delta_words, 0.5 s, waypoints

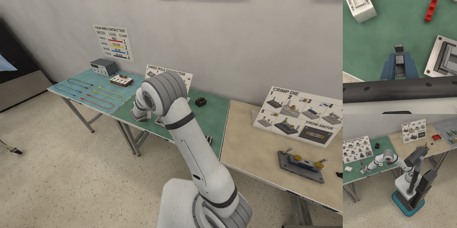R -186 622 581, -1 75 66, 100 -1 3, 16. Base. Head 9 46. Camera 686, 0 72 69, 100 0 0

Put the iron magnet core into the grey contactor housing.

R right 67 up 36 near 2 tipnear 4 ccw 32 tipright 2 close 7 B500500500
